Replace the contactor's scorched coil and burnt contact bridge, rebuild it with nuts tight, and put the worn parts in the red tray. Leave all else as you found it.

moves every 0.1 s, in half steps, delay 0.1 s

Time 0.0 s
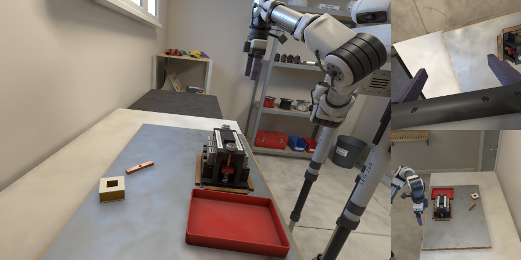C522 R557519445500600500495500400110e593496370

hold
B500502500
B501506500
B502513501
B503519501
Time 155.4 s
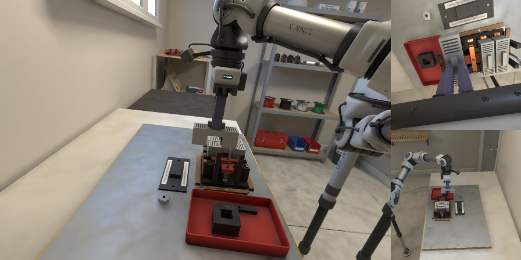C522 R523539361499600499502501600009e590504305

R553520548
R528538526e500518491
R510540511
R503528503
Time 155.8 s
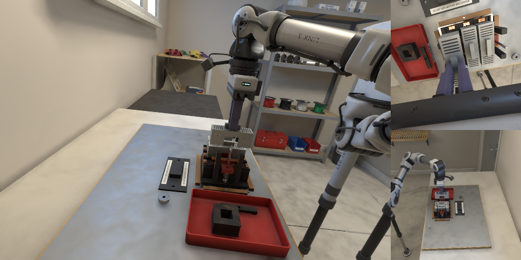C522 R531544367500600500502500600009e591505304

R500514500
R500504500
hold
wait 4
R500512500
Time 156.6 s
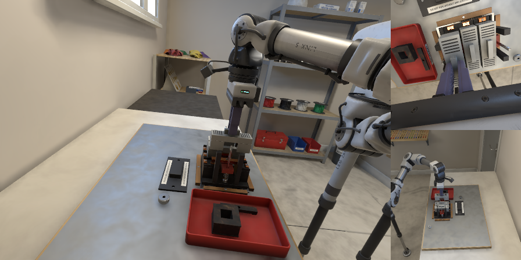C522 R531547368500600500502500600009e591507303

R500524500500498500500
R501532498
R501536498
R500536500
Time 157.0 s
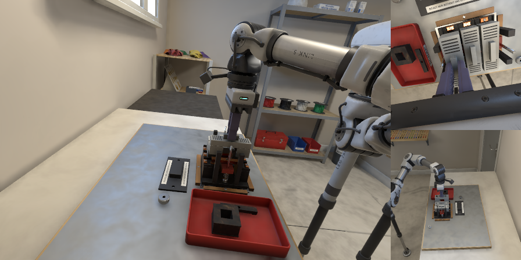C522 R531551367500600500501500600009e591509302

R500536500
R500528500
R502518501
R500508500
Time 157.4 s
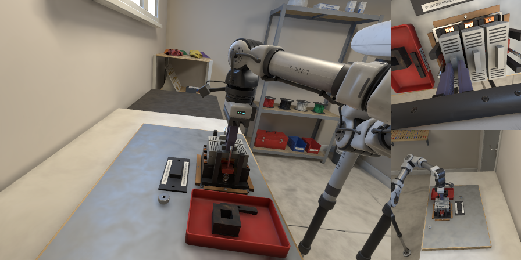C522 R531559367500600500501500600009e591512301

R500504500
hold
hold
R500504500500500500510
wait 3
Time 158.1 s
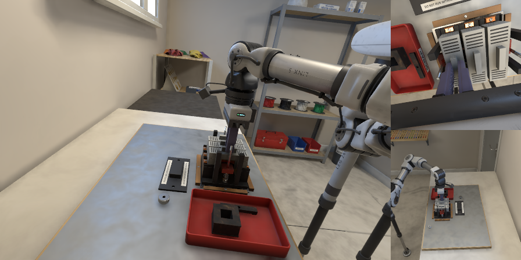C522 R531559368500600500501500600009e590512301

hold
hold
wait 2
R500482500
R497462501500500500540
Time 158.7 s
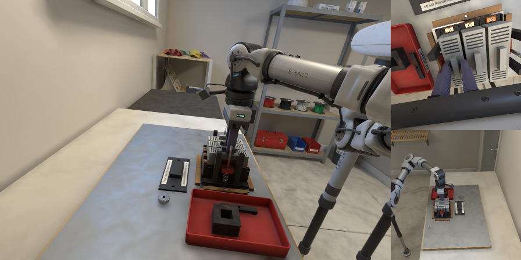C522 R531560368500600500501500600019e590512301

R487436501500500500540
R470422504500500500540
R437444505500500500540
R409482508500500500534
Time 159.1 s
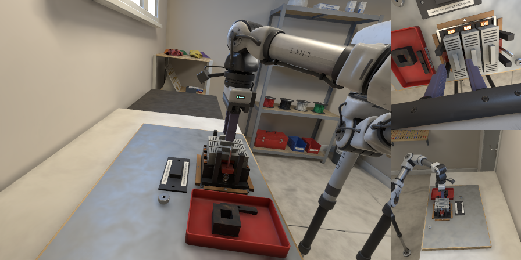C522 R527546368500600500501500600050e586506306

R394520508
R396546509
R414574508
R436592507
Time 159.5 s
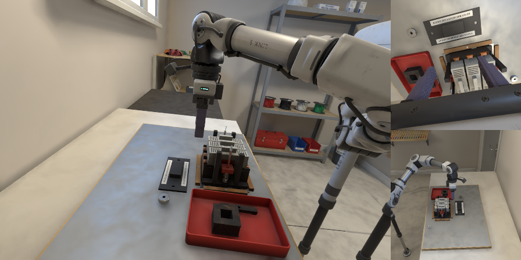C522 R507549369501600500501500600077e574508312

R462590503
R482578501
R494554499
R497534501
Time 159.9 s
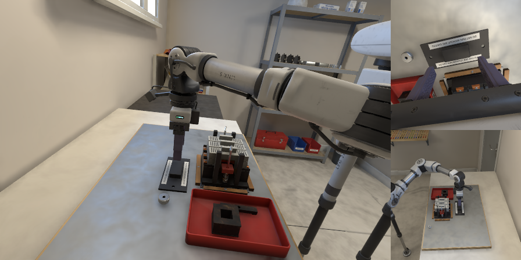C522 R498569370501600500501500600077e567517314

R499516502
R500506500
hold
hold
R500518500
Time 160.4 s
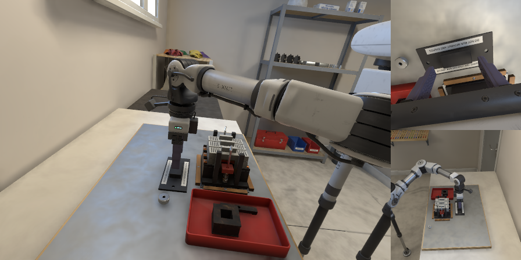C522 R498572370500600500501500600077e567518314

R500538500
R500540500
R500532500
R500524500
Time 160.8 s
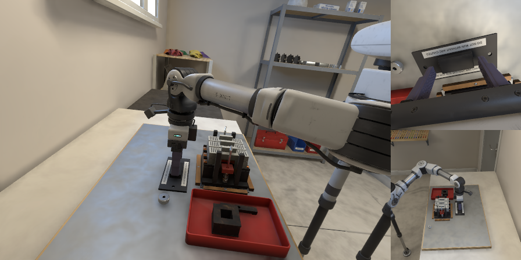C522 R498579370500600500501500600077e567522313

R500518500
hold
R500502500
R500500500500500500474
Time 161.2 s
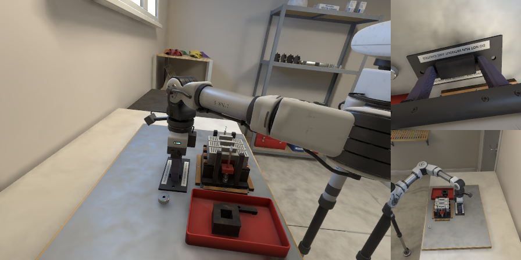C522 R498582370500600500501500600077e566523313

hold
hold
hold
hold
hold
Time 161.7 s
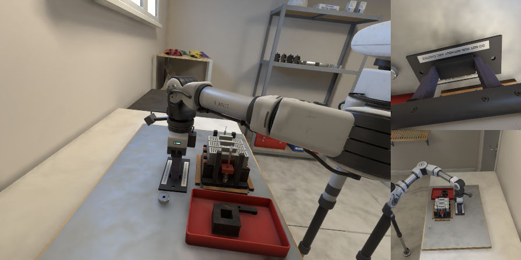C522 R498582370500600500501500600063e566523313

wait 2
R500462500e502492501
R502422501e507472503
R513396501
R528392506
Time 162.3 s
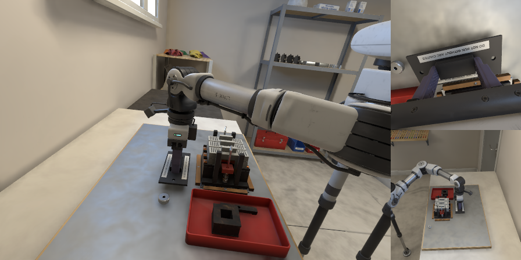C522 R498571370500600500501500600063e568517313

R552406510
R577424514
R597446519
R604466522
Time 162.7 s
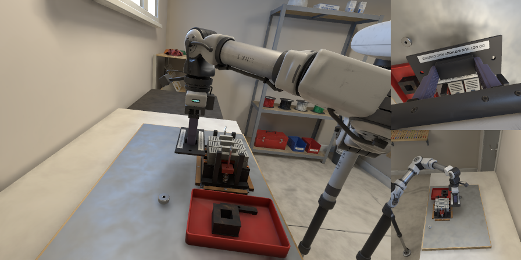C522 R508553372499600500501500600063e574509312

R590484518
R572494514
R551500509
R530500507
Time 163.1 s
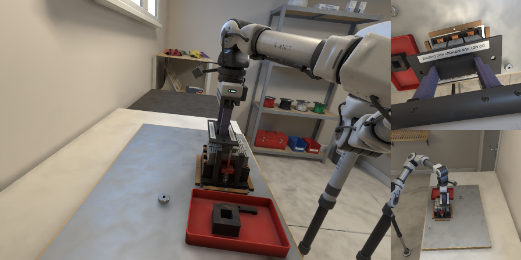C522 R529548377499600500501500600063e585505307

R514500504
R504500502
hold
hold
hold
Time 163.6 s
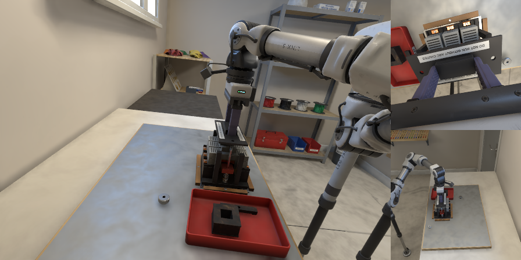C522 R531549377500600500501500600063e585505307

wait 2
R500506500
R501512498
R501522498
R500528500
R500526500
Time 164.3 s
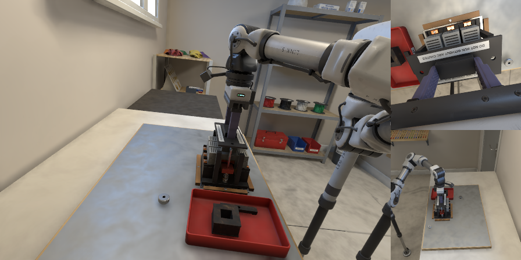C522 R532552377500600500501500600063e585507306

R500518500
R502510501
hold
hold
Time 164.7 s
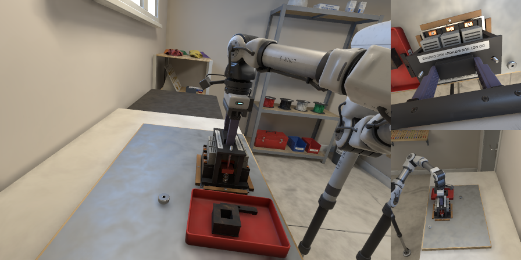C522 R532555377500600500501500600063e585507306

R500504500500500500510
hold
hold
hold
hold
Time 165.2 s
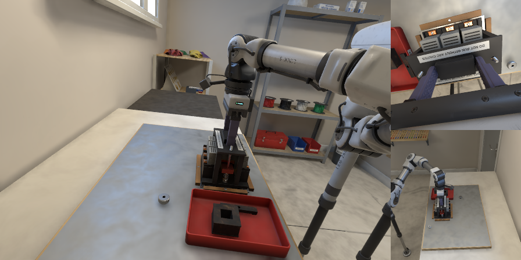C522 R532556377500600500501500600073e585508306

hold
R500482500
R503462503500498500464
R514454524500492500500
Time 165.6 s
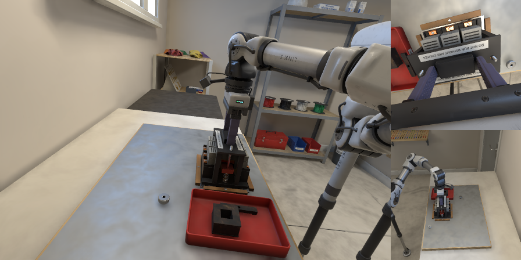C522 R532552377500600500501500600073e585506306

R527458547500486500500e479486519
R540474568500482500500e463496525
R549494583501476498500e454500530
R553510587500474500500e446502537
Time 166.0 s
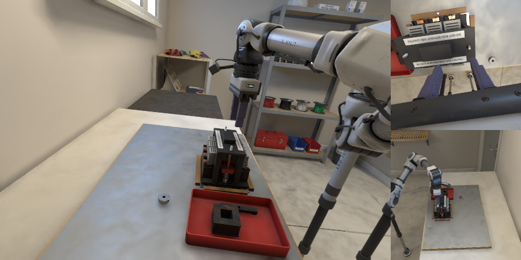C522 R540546391500600500487500599037e579503312

R553522587500472500500e438512542
R549538583501470498500e432522544
R545554577501472498500e436522546
R537570560500474500500e450520539
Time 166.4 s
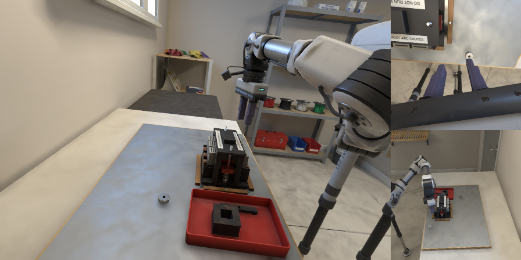C522 R550554409500600500467500594037e565507321

R527580543500474500500e453538532
R515572524502480501500e464544517
R508558512502488501500
R505538504500492500500
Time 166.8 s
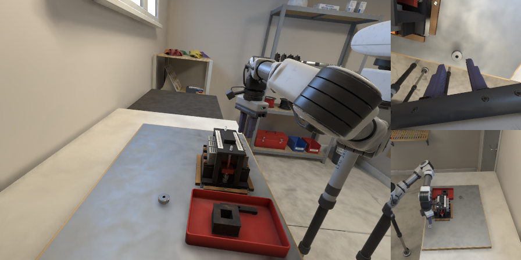C522 R554569416500600500453500588037e558513326

R502524501500494500500
R500512500
R500504500
hold
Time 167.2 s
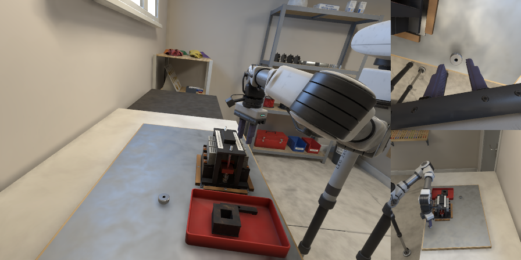C522 R555572416500600500451500587037e557514326

hold
R500518500
R500536500
R500540500
R500532500
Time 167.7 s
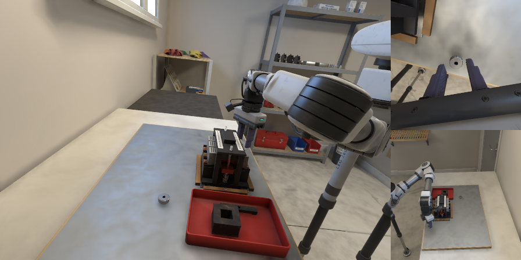C522 R555578416500600500451500587037e556516326

R500522500
R500516500
hold
R500502500
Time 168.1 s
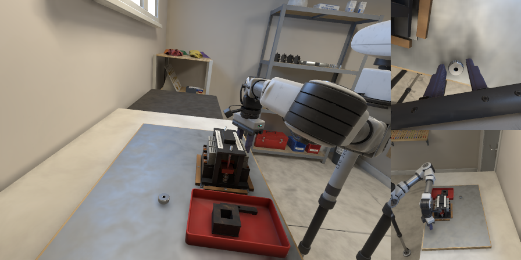C522 R555582416500600500451500587037e556518326

R500500500500500500475
hold
hold
hold
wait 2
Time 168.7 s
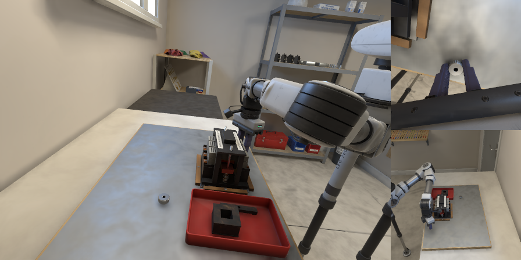C522 R555582416500600500451500587024e556518326

hold
hold
R500462500
R498422499500496500500e512474497
R493398495500480500500
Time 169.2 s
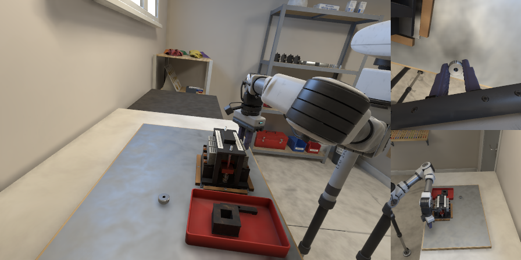C522 R554577416500600500451500587024e556516326

R486390487501462498500
R471394472501450498500
R454408456500444500500e530486476
R435430439500440500500e526506470
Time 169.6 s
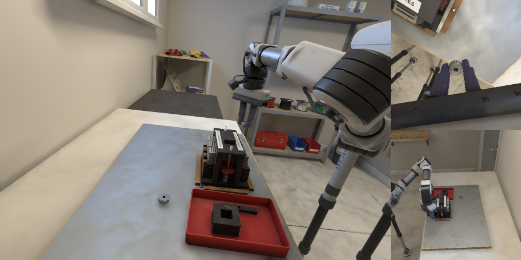C522 R550554411500600500427500569024e563506324

R426454430498442499500e532500468
R434474436498454499500
R447488448499468502500
R461498465499480502500
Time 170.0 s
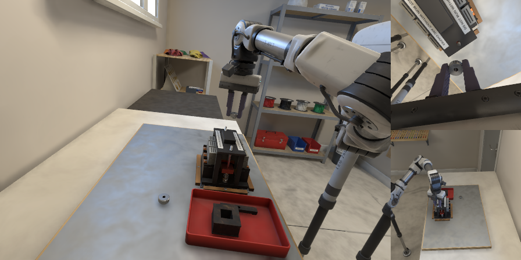C522 R536545398501600500407500537024e569506317

R477500479500488500500
R490500489
hold
hold
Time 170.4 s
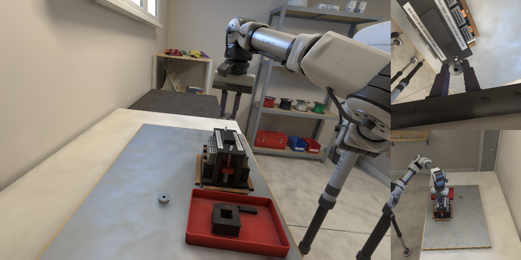C522 R532545393500600500405500530024e572506315

hold
hold
hold
R501500503
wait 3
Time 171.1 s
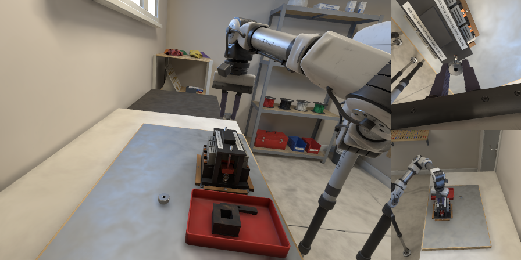C522 R532545394500600500405500530024e572506316

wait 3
R500522500
R500542500
R500544500
R500534500
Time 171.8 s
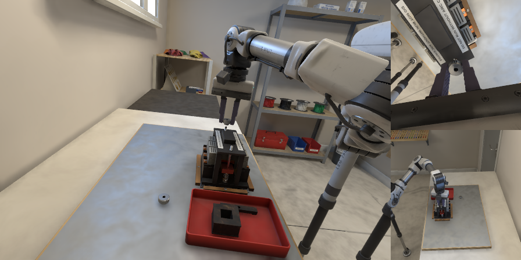C522 R532552394500600500405500530024e571509314

R502520501
hold
hold
R502504501500548500500
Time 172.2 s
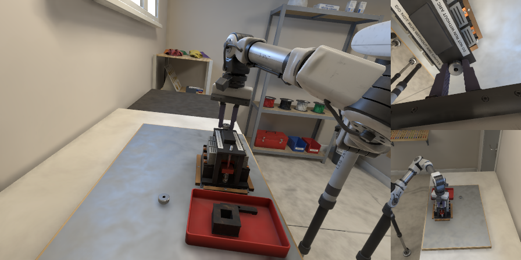C522 R532554394500600500405500530024e571509314

R502504501500596500500e474550499
R502504501500614500500e483534499
R502504501500616500500e496510500
R502504501500618500500e500500500
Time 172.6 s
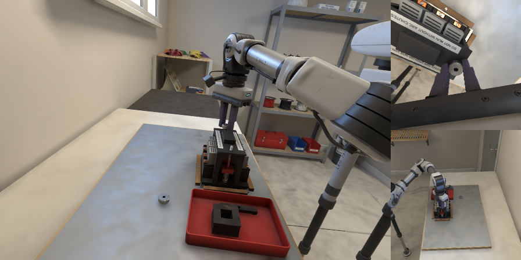C522 R532554394500600500452500588024e568515314

R502504501500618500500e503496499
R502504501500618500500e498506499
R502504501500618500500e501502498
R502504501500618500500e498506499
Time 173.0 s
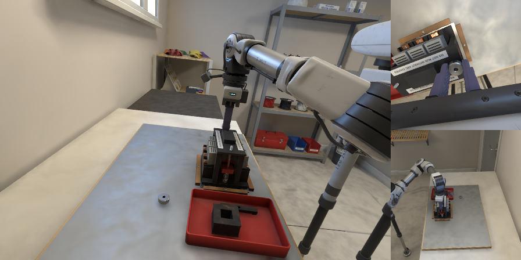C522 R532554394500600500526500597024e568515314

R502504501500618500500e500502500
R502504501500618500500e500500500
R502504501500618500500e501502498
R502504501500618500500e503498499
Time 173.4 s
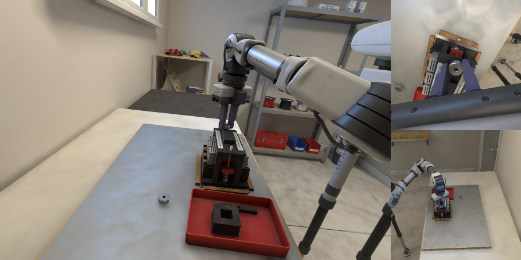C522 R532554394500600500595500532024e568515314

R502504501500618500500e497506501
R502504501500616500500e500502500
R500504500500616500500e499500502
R500504500500618500500e497504501
